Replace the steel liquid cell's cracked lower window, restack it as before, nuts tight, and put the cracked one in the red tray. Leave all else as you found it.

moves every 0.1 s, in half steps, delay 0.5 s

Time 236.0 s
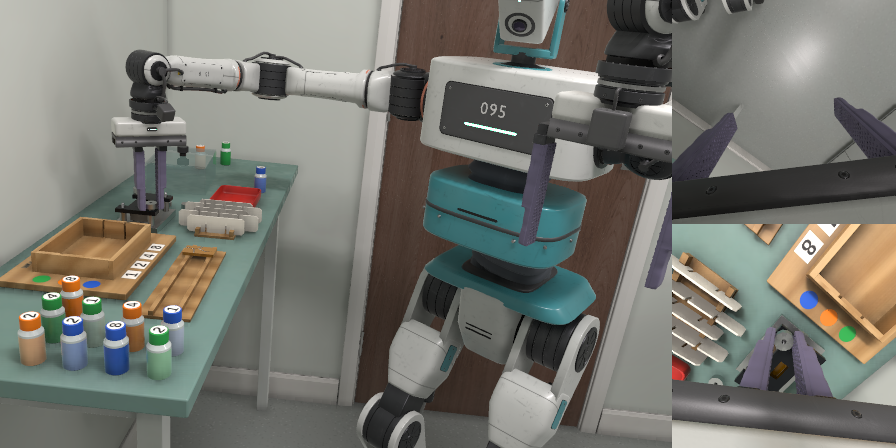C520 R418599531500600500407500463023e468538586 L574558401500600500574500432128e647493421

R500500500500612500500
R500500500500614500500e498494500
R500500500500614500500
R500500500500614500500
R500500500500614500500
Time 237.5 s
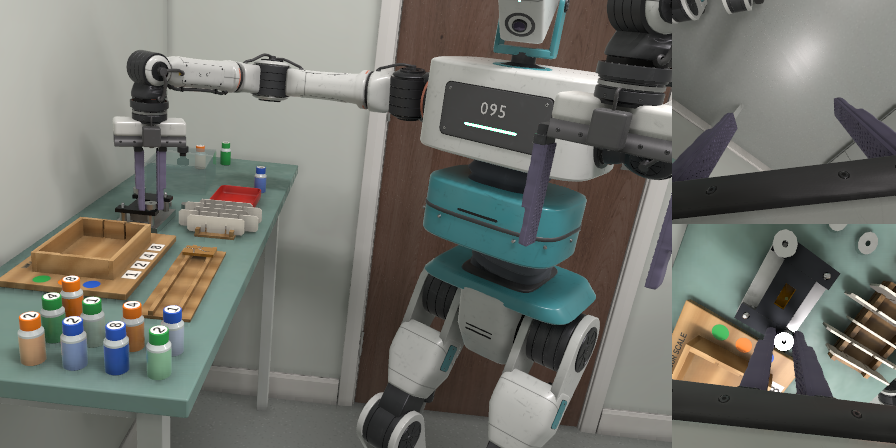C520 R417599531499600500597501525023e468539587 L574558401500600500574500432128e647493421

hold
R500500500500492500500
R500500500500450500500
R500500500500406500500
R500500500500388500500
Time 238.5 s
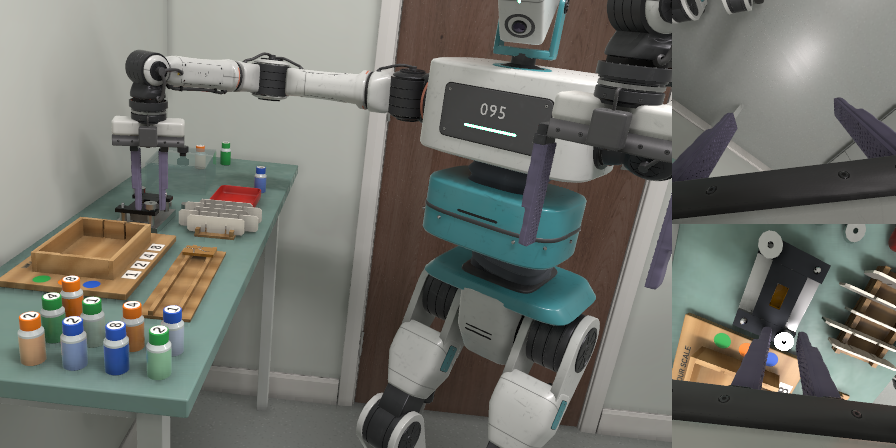C520 R417599531500600500594500533033e468539586 L574558401500600500574500432128e647494421

R500500500500384500500e500492502
R500500500500384500500
R500498502500384500500
R500500500500382500500
R500500500498382500500
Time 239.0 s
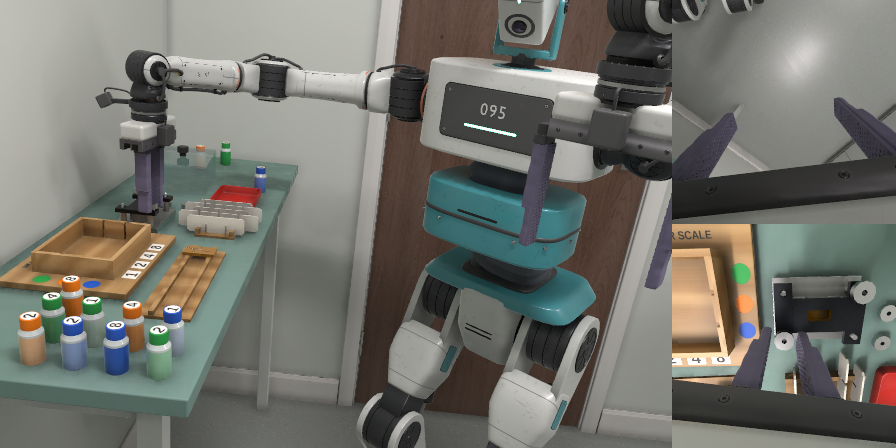C520 R417599531500600500512500599033e468539586 L574558401500600500574500432128e647494421

R500500500500384500500
R500500502500384500500
R500500500500384498500
R500500500500384498500
R500500498500384500500
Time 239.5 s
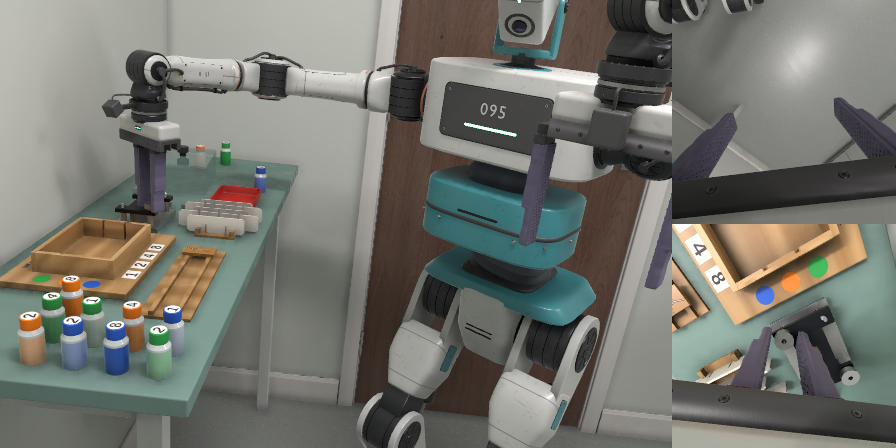C520 R418599531500600500415500553033e468538586 L574558401500600500574500432128e647493421

R500500500500384500500e500494502
R500500500500382500500
R500500500500382500500
R500500500500386500500
R500500500500402500500
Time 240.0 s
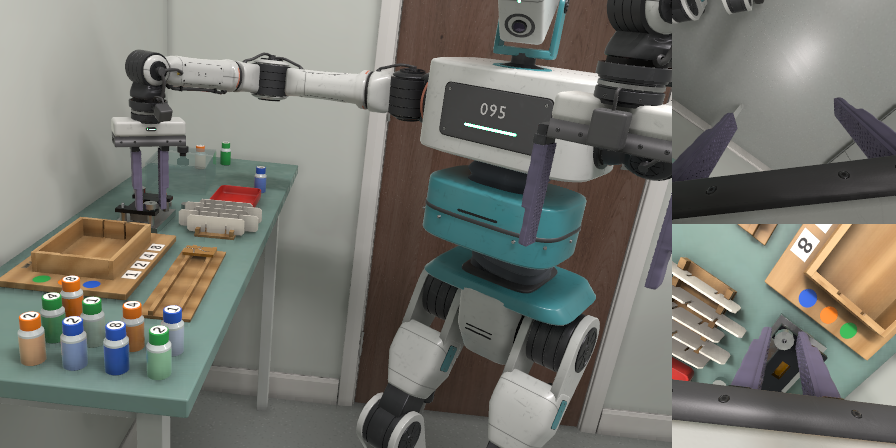C520 R418599531500600500415500447033e468539586 L574558401500600500574500432128e647494421

R500500502500422500467
R500500502500454500500
R500500500500484500500
R500500500500496500500
hold
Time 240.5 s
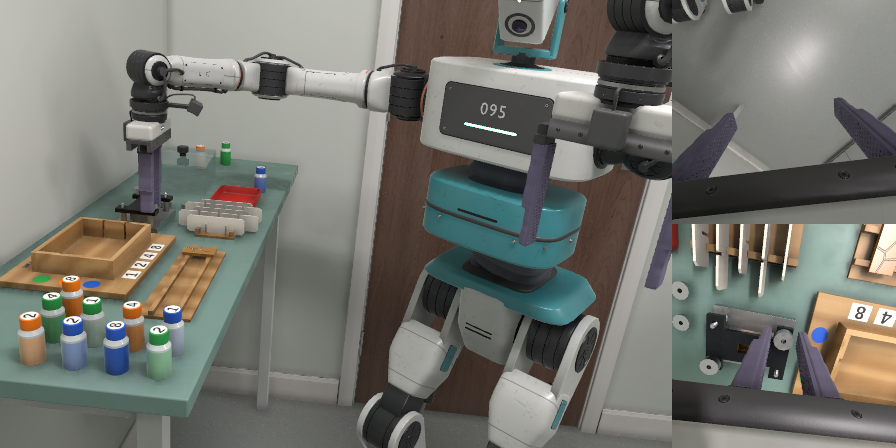C520 R418599531500600500508500400033e468538586 L574558401500600500574500432128e647493421

hold
hold
hold
R500500500500548500500
R500502500500594500500
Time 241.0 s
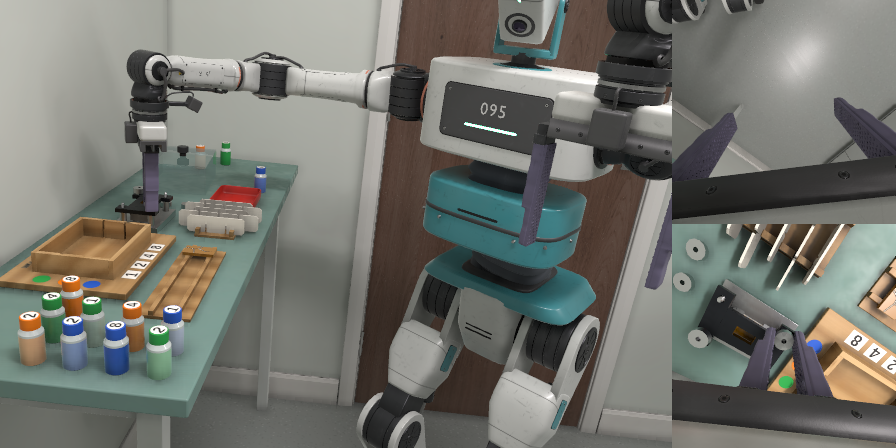C520 R418599531499600500537500407024e468538587 L574558401500600500574500432128e647493421

R500502500500608500500
R500500500500610500500e498496498
R500500500500610500500
R500500500500610500500
R500500500500610500500
R500500500500610500500
R500500500500610500500
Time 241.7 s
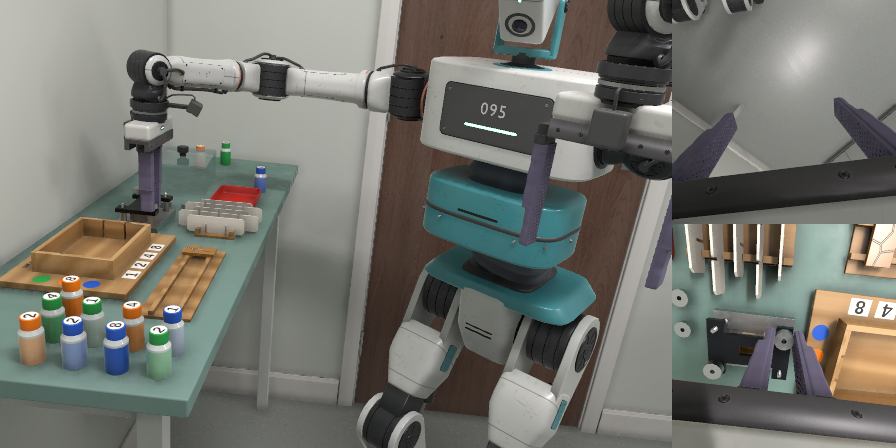C520 R418599531500600500481500402023e468539586 L574558401500600500574500432128e647493421

R500500500500610500500e498494500
R500500500500610500500
R500500500500610500500
R500500500500610500500
R500500500500610500500
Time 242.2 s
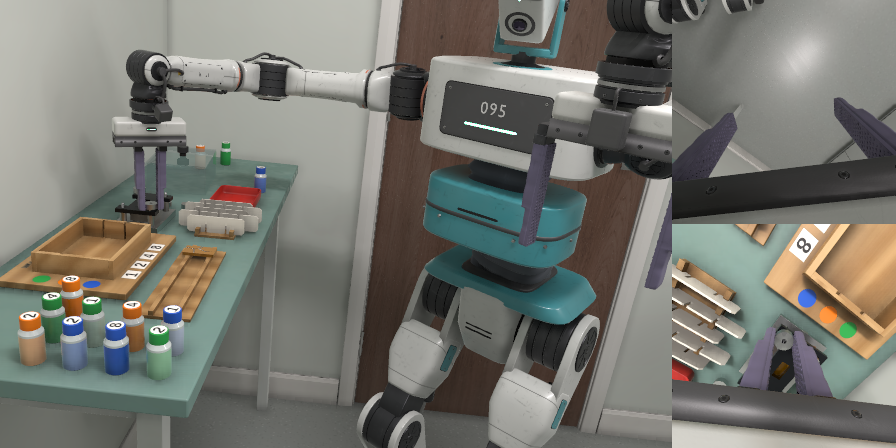C520 R418599531500600500405500468023e468539586 L574558401500600500574500432128e647493421

R500500500500610500500
R500500500500610500500
R500500500500610500500
R500500500500610500500
R500500500500610500500e498494500
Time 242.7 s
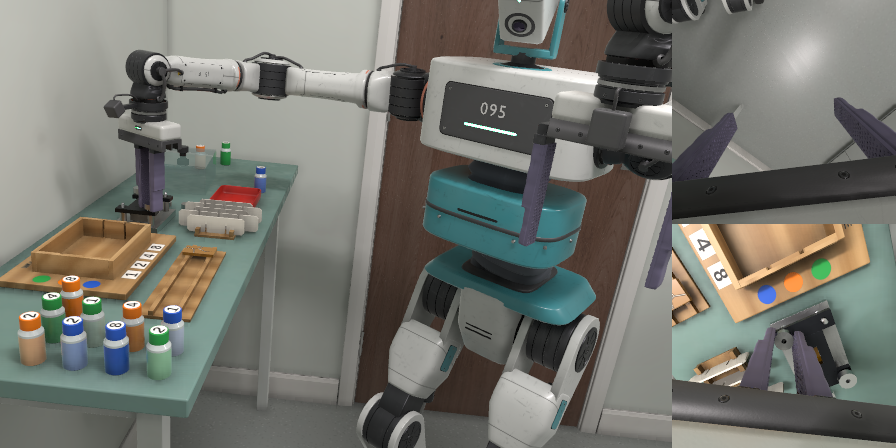C520 R417599531500600500425500567023e468538586 L574558401500600500574500432128e647493421

R500500500500606500500
R500500500500592500500
R500500500500574500500
R500500500500556500500
R500500500500542500500
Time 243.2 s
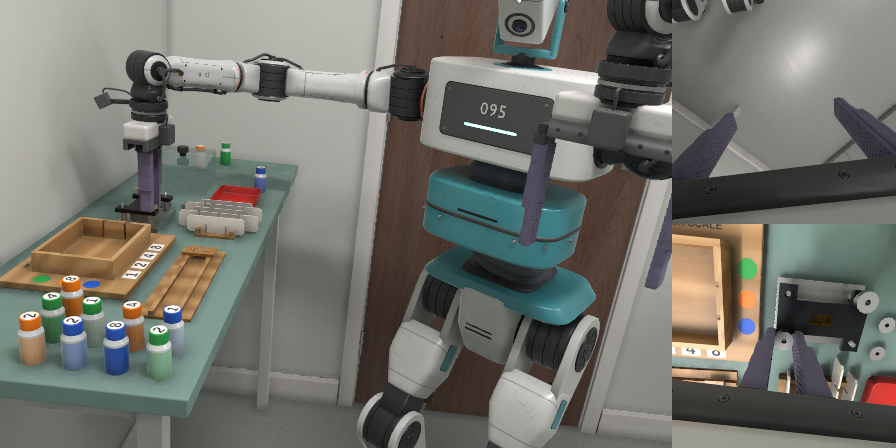C520 R417599531500600500511500599023e468539586 L574558401500600500574500432128e647493421

R500500500500528500500
R500500500500518500500
hold
hold
R500500500500504500511
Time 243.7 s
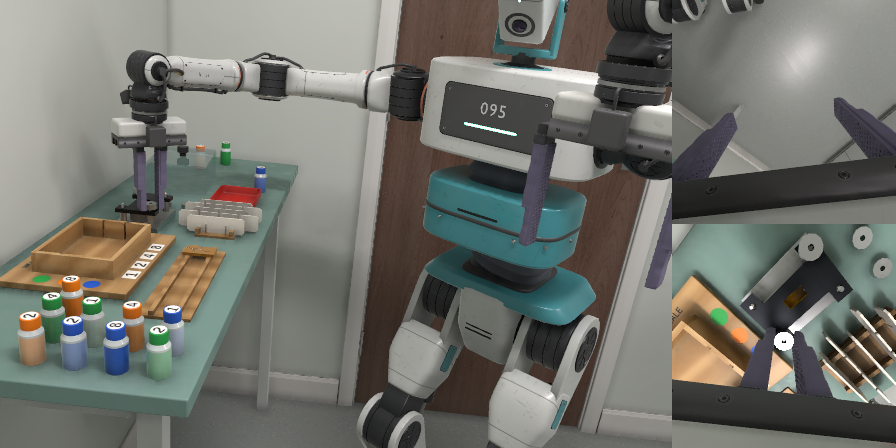C520 R417599531500600500584500554023e468539587 L574558401500600500574500432128e647493421

hold
hold
hold
hold
hold
hold
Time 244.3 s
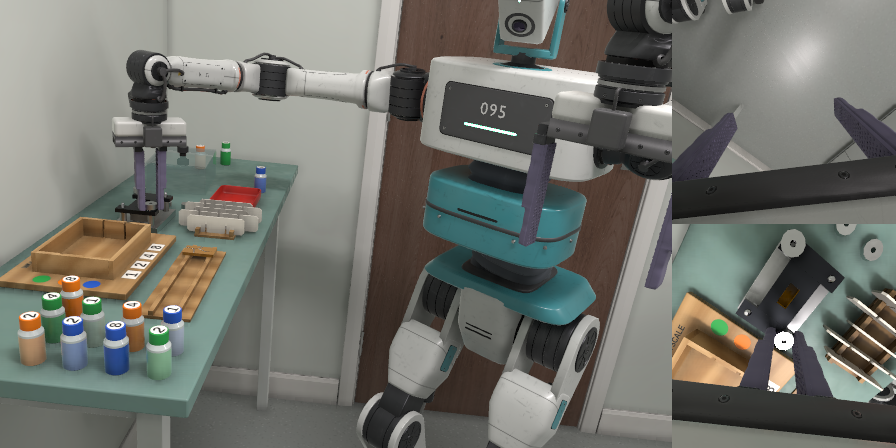C520 R418599531500600500591500543023e468539587 L574558401500600500574500432128e647493421

hold
R500486500
R500470504500494500500
R505468518500464500500
R511478541500432500500
R515486567500408500500
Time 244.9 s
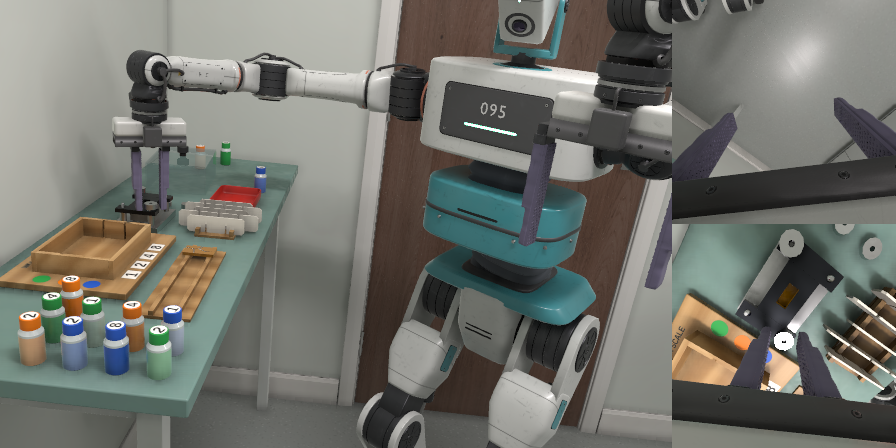C520 R418599531500600500591500541034e468539587 L574558401500600500574500432128e647493421

R519492588500392500500
R523496594500386498500
R523500592500384498500
R520506580500384500500
R515516567500384500500
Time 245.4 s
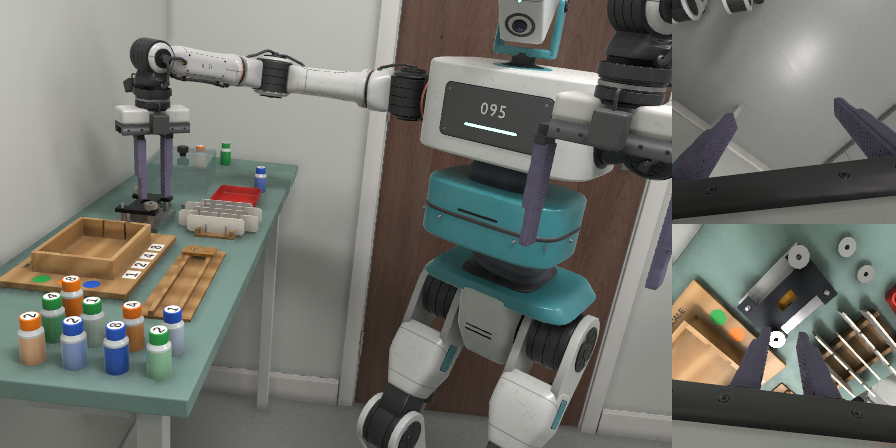C520 R419593535500600500577501564034e469537590 L574558401500600500574500432128e647493421

R512538551502384500500
R509556537500388500500
R504552522500400498500
R501536508500418498500
R500518500500452500500
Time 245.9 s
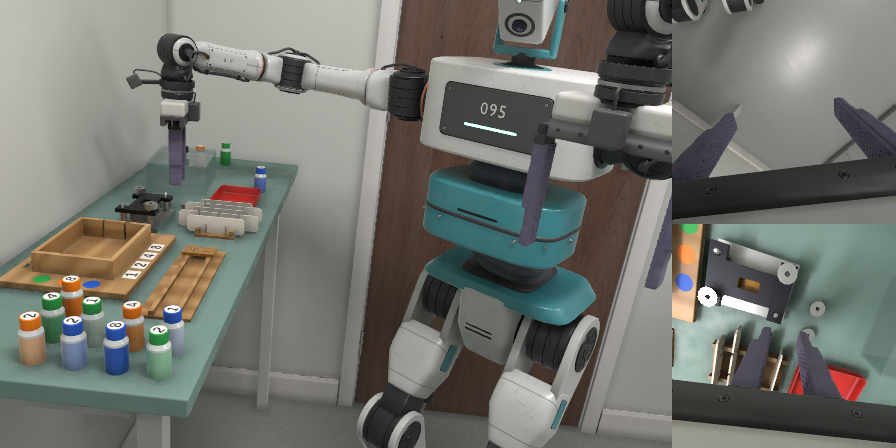C520 R424593558500600499491501600034e480537610 L574558401500600500574500432128e647493421

hold
hold
R500500500500500500500
hold
hold
